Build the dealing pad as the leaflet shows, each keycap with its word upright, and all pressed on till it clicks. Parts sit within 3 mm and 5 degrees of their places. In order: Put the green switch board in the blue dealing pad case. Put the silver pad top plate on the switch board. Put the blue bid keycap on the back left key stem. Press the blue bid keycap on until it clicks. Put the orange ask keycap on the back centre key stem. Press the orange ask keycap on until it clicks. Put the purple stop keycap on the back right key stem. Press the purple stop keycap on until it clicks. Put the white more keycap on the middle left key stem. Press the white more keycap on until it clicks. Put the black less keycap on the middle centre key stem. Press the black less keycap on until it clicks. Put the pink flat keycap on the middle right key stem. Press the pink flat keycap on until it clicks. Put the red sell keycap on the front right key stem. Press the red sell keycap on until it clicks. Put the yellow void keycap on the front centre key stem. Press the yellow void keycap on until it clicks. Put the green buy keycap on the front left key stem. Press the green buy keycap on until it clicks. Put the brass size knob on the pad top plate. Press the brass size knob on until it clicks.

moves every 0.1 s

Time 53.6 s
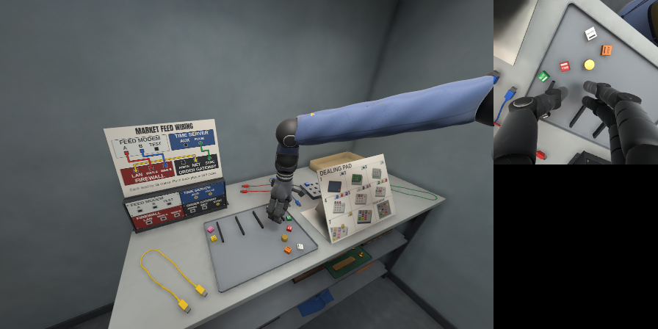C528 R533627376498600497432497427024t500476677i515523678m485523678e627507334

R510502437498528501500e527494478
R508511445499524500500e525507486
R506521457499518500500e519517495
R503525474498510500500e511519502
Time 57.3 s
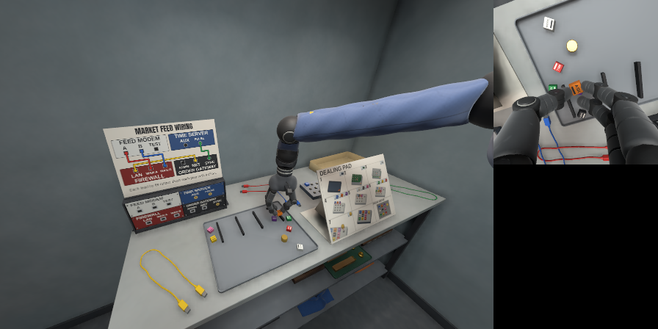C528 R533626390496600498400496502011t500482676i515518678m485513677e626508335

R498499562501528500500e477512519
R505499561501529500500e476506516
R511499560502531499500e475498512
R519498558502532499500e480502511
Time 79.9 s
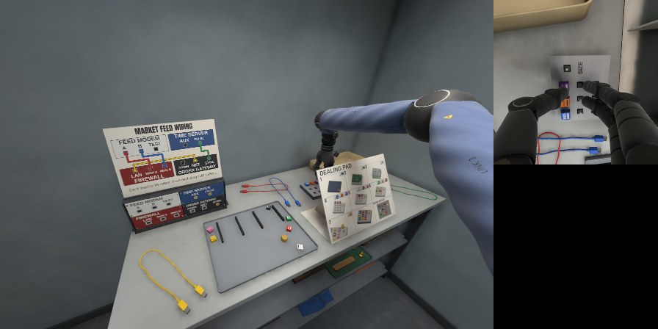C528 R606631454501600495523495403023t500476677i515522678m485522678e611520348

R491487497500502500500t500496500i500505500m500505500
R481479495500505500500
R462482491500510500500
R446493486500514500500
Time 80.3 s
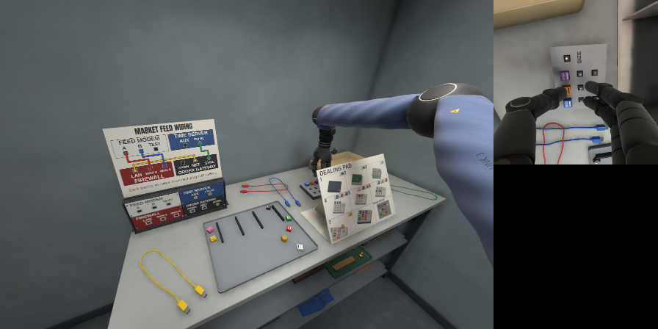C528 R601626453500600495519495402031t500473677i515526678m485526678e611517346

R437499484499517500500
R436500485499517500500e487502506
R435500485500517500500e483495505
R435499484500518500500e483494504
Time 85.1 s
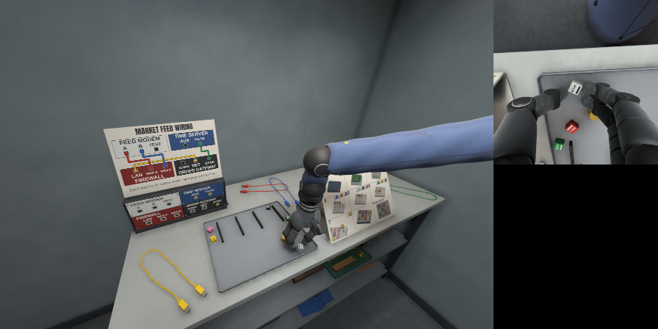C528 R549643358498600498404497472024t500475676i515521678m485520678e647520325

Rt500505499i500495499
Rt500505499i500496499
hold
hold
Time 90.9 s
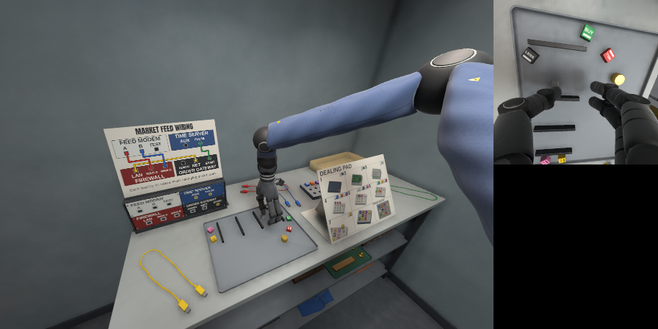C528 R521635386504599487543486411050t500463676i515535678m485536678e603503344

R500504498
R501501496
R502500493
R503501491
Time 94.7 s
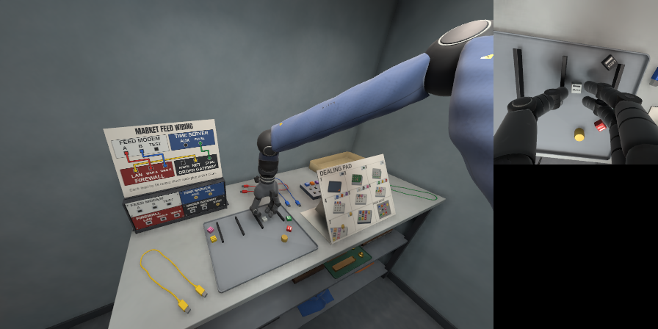C528 R518637391498600500589502545026t500475677i515523678m485523678e600493340

hold
R507498503503500494500
R514498507506500488500e479496505
R512501506506500488500e482503508
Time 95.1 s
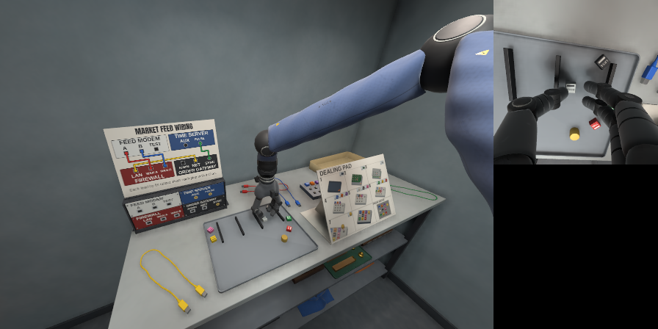C528 R522637393506600504589493545026t500475677i515523678m485523678e595491341

R508505504504500491500e491510509
R510505504
R513502505501500498500
R514500504
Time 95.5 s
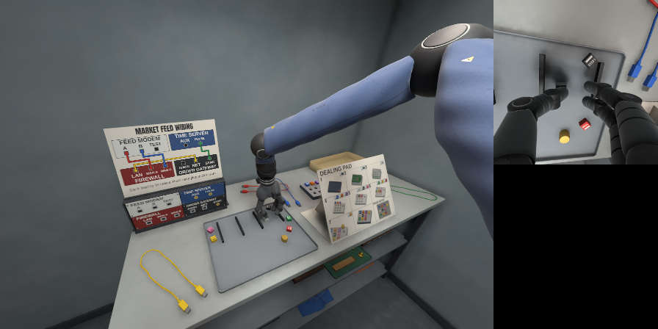C528 R527639395514599507588485545025t500475676i515523678m485523678e595494343

R510499503500500500500
R501495500499500503500
R493492497497501507500
R489493494495501510500
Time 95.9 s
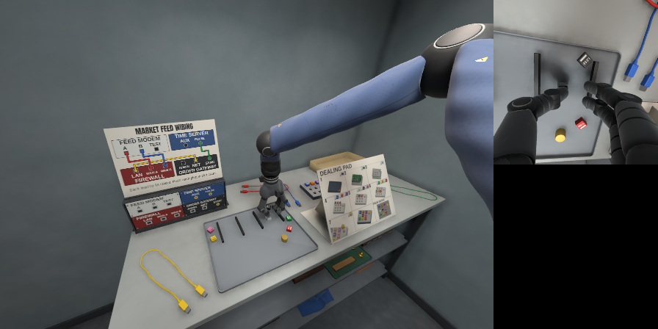C528 R528638396509599505589490545026t500475676i515523678m485523678e600494341

R487498493494500511500
R491500495496500507500
hold
R497498499500500501500
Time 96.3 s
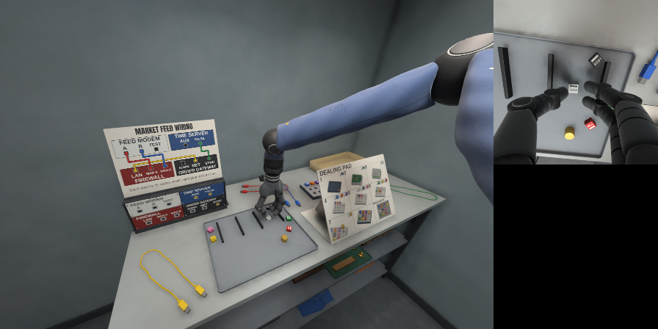C528 R524637394499600500589501545026t500475676i515523678m485523678e606498340

hold
hold
hold
R497505497
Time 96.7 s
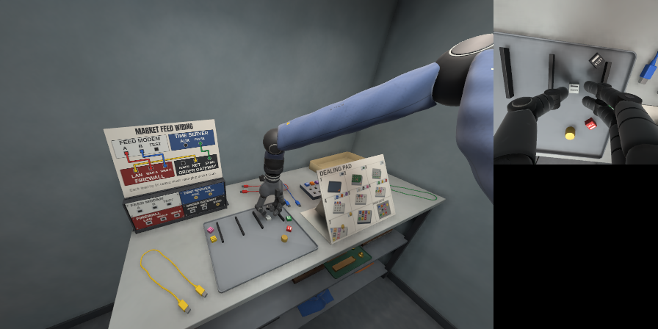C528 R524637394498600500589502545026t500475676i515523678m485523678e607498340

R495510496
R496513496
R498513498
R499508499
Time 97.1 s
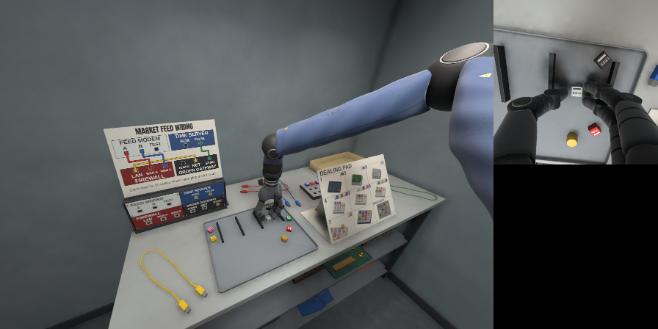C528 R523643393498600500589502545026t500475676i515523678m485523678e606501342

hold
hold
Rt500504500i500496500m500497500
Rt500505500m500496500
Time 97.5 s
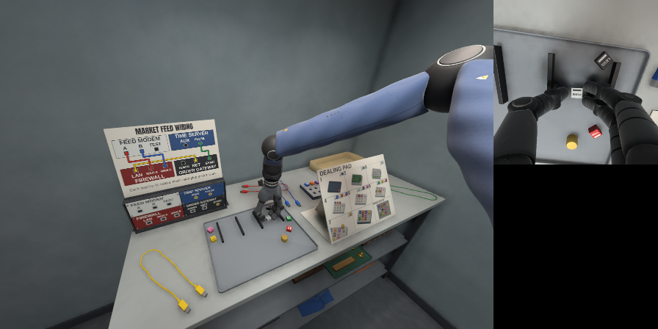C528 R523643393498600500589501545023t500477677i515522678m485522678e606501343

hold
Rt500505500i500496500m500496500
Rt500501500i500499500m500499500
Rt500503499i500498500
Rt500504498i500497499m500498499
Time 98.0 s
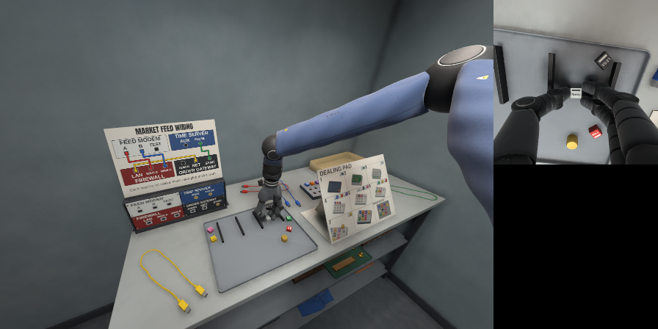C528 R523643393498600500589502545017t500480677i515519678m485519678e606501343

hold
Rt500505498i500496499m500496499
hold
hold
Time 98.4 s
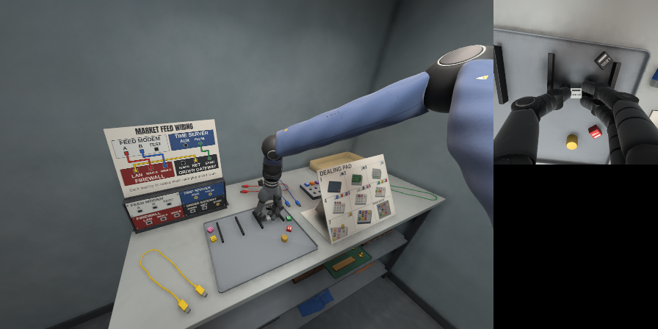C528 R523643393498600500589502545016t500481676i515519678m485519678e606501343

R500485500500501500500
R502471501500504500500
R509461506500513500500e508482487
R515463511500523500500
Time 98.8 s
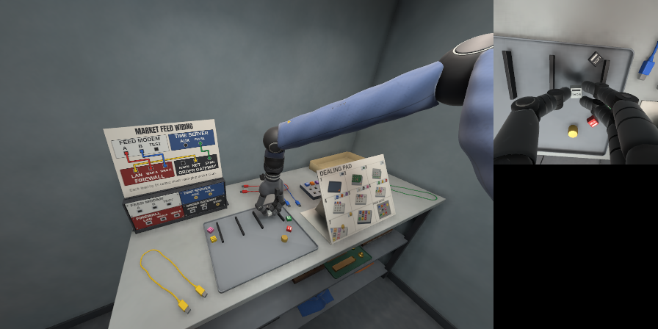C528 R525634394498600500593502537015t500481676i515519678m485518678e608496339

R521473517500531500500
R524488518500535499500
R524497519500536499500
R523499519500535499500
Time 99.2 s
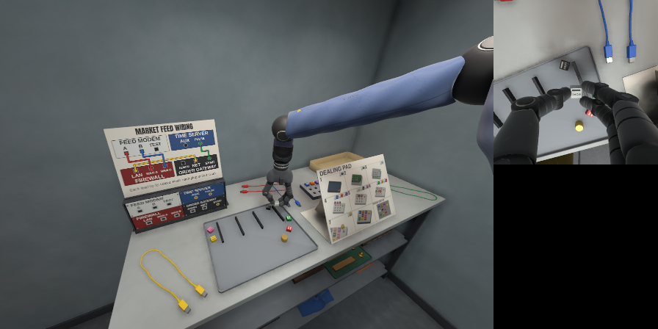C528 R534627402499600501599501490015t500481676i515519678m485518678e614498337

R524498519500535499500
R524498518500535499500e510512501
R524499518500535499500e509512501
R524499518501535499500e509513502
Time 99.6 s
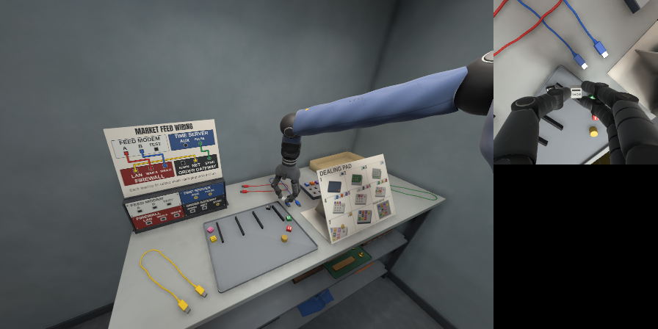C528 R545627410499600500582501443015t500481676i515519678m485518678e619502337

R524498519501536499500e509514502
R523498519500536499500e507514503
R523499518500535499500e506514503
R524499518500535499500e506514503
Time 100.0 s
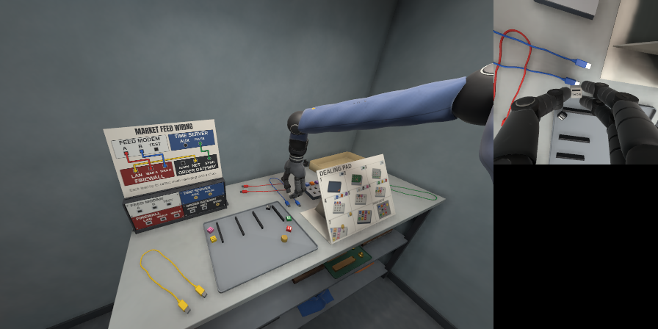C528 R555627418500600500543500410015t500481676i515519678m485518678e622507337

R524498519501535499500e506515503
R524499519500535499500e504515504
R523499519500535499500e501512504
R523498518500535499500e496502503
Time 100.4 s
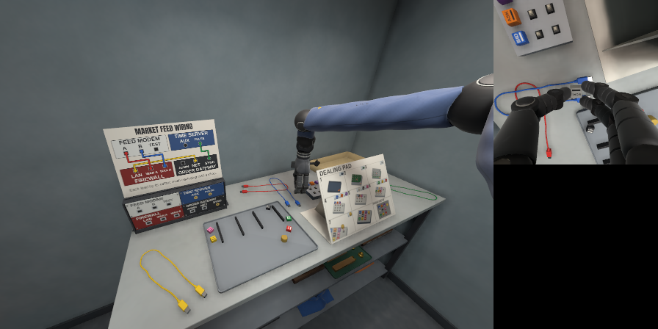C528 R565627426500600499493499400015t500481676i515519678m485518678e624512338

R524498518501535499500e496502503
R524497518501535500500e498508505
R524499518500536500500
R524499519500536500500e495509507
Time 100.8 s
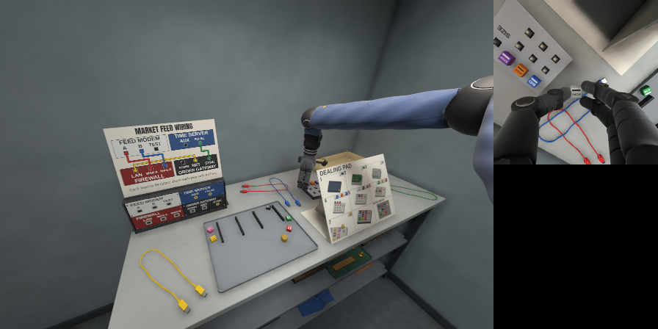C528 R576626435500600499444499417015t500481676i515519678m485518678e624514339

R523499519500535499500e491505507
R523497519501535499500e493507507
R523502518501534499500
R523506516500532500500
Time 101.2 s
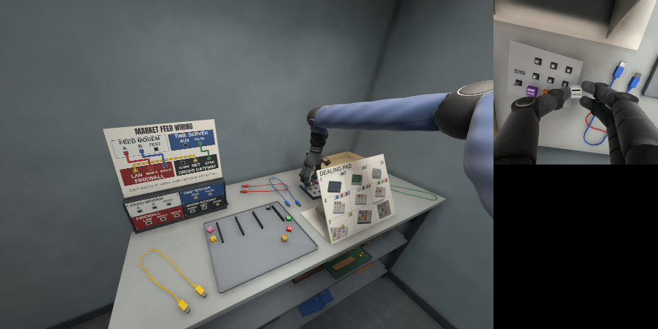C528 R586627443499600499411499455015t500481676i515519678m485518678e622517341

R515513510500521500500
R506515505501510499500
R500510500501503499500
R499502499
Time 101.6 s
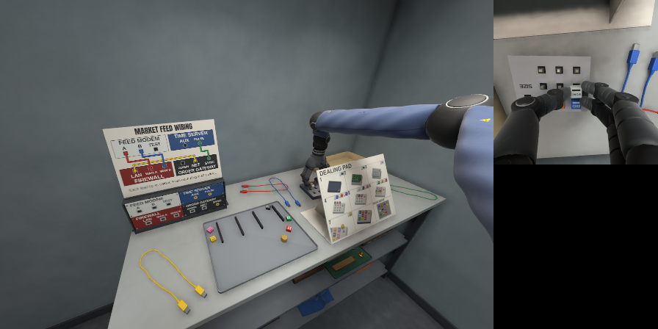C528 R590633446499600499403499474015t500481676i515519678m485518678e622523343

hold
hold
hold
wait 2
R498498499
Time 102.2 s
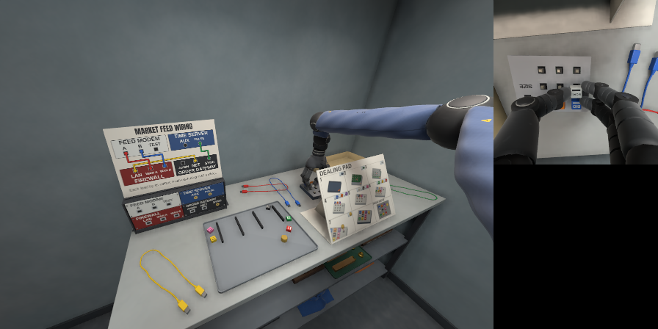C528 R591633446499600499403499474015t500481676i515519678m485518678e623523343

hold
R498498499
Rt500503499i500496498
hold
R499499499
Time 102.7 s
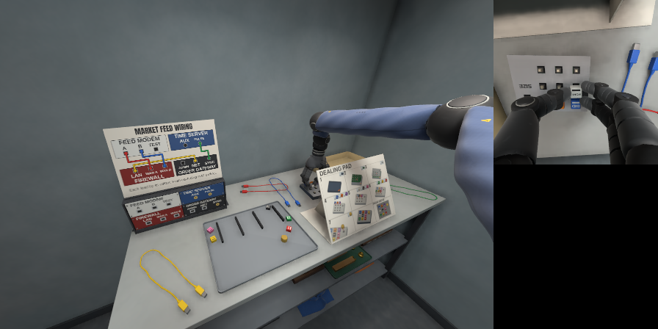C528 R590633446499600499403499474015t500480676i515518678m485518678e622523343

R499503498500502501500
R499507498501503502500
R500509498501503501500
R500508498
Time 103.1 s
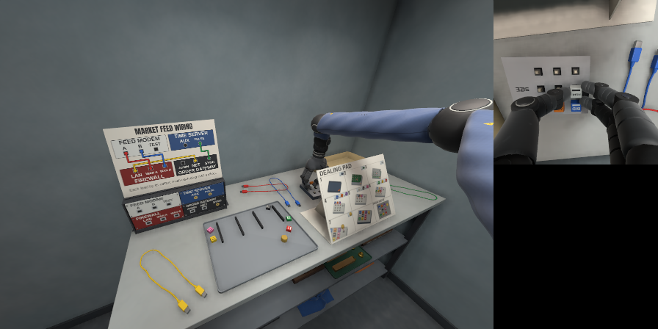C528 R590636446498600500403498477015t500480676i515518677m485518678e624525342

hold
hold
R499499499
Ri500497499m500498499
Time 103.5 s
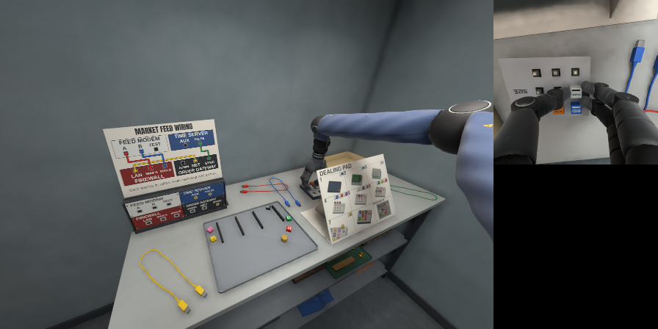C528 R590637446498600500403498478015t500480676i515518677m485518677e625526343

Rt500502500i500498500m500499500
Rt500501500i500499500
Rt500499500i500501500m500501500
Rt500498500i500502500m500502500
Rt500497500i500503500m500503500
hold
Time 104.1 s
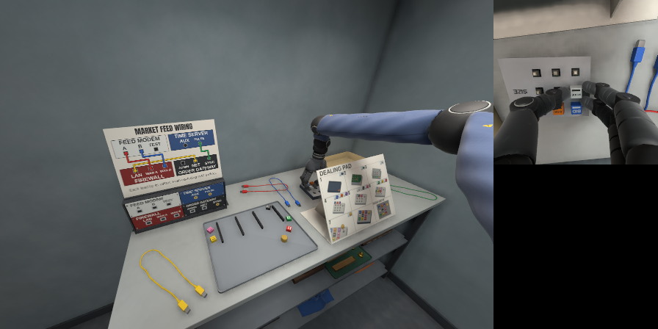C528 R590637446498600500403498478021t500478677i515521678m485520678e625526343

Rm500502500
Rt500499500
Rt500499500i500501500m500502500
R499495499t500499500
R499492499t500499500i500501500
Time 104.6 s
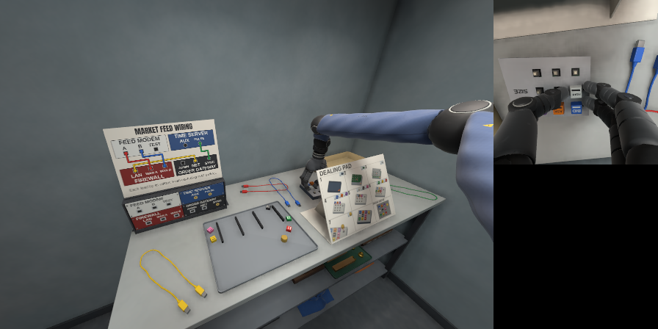C528 R590636446498600500403498478024t500476677i515522678m485523678e625526342

R499489499
R499489499
R499489499
R499491499
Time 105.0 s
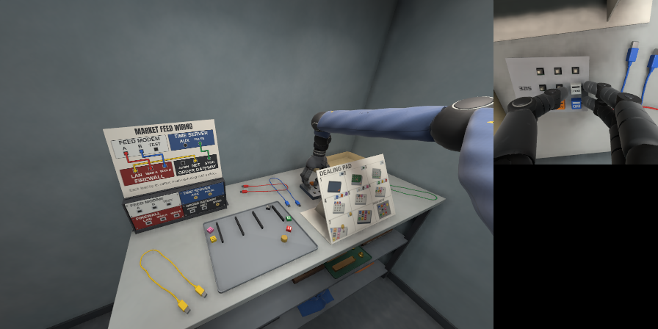C528 R590633446498600500403498478025t500476677i515523678m485523678e625524342

R498494499
hold
hold
R499498499
R498498499
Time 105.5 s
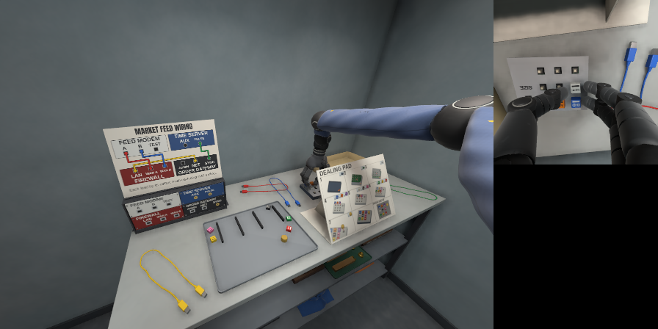C528 R590632446498600500403498478025t500476677i515523678m485523678e624523342

R493497498500500501500
R487496496
R484497496500500502500e496501503
R484499496
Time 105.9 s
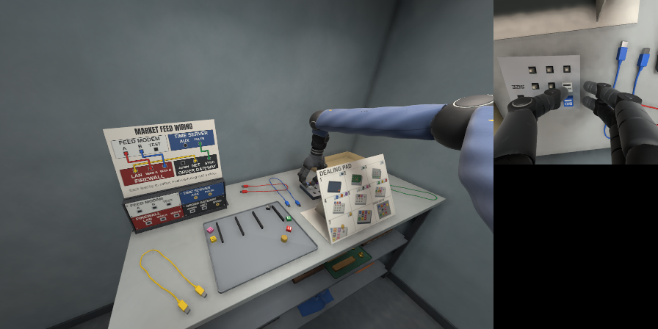C528 R585631445496600500403496478025t500475677i515523678m485523678e624523342

R490502497
R496504498
R500506499
R500507499
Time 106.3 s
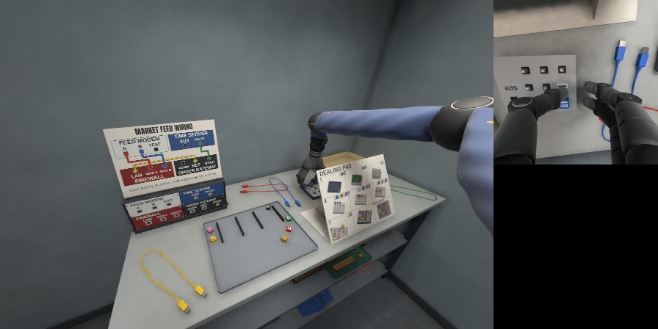C528 R584633444495600500403495478025t500476677i515523678m485523678e624524342

R500507499
R500508499
R499508499t500498501
hold
